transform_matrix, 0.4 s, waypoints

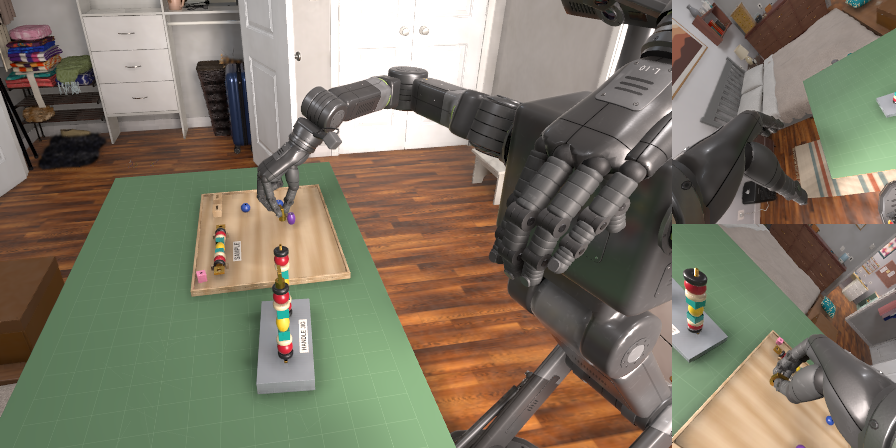R 392 -418 158, 0 0 -100, 100 -8 0, 1, tips 15 38 124, 24 53 126, 6 54 125, -10 42 56, -22 42 51. L 361 217 439, 0 0 -100, -100 0 0, 96, tips 15 12 123, 21 -106 124, 4 -106 125, -13 -107 122, -28 -104 102. Base. Camera 665 437 643, -37 -78 -51, -91 43 0
right matrix: 0.085 0.996 -0.001 0.392 0.996 -0.085 -0.004 -0.418 -0.004 0.000 -1.000 0.158; gripper: 0.001; thumb: 0.015 0.038 0.124; index: 0.024 0.053 0.126; middle: 0.006 0.054 0.125; ring: -0.010 0.042 0.056; little: -0.022 0.042 0.051
left matrix: 0.001 -1.000 -0.003 0.361 -1.000 -0.001 0.002 0.217 -0.002 0.003 -1.000 0.439; gripper: 0.096; thumb: 0.015 0.012 0.123; index: 0.021 -0.106 0.124; middle: 0.004 -0.106 0.125; ring: -0.013 -0.107 0.122; little: -0.028 -0.104 0.102
base: 0.000 0.000 0.000

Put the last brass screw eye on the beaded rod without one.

right matrix: -0.381 0.925 0.003 0.421 0.925 0.381 0.000 -0.373 -0.001 0.003 -1.000 0.179; gripper: 0.000; thumb: 0.018 0.053 0.119; index: 0.022 0.045 0.123; middle: 0.005 0.047 0.121; little: -0.021 0.041 0.051
left matrix: 0.001 -1.000 -0.003 0.362 -1.000 -0.001 0.002 0.217 -0.002 0.003 -1.000 0.439
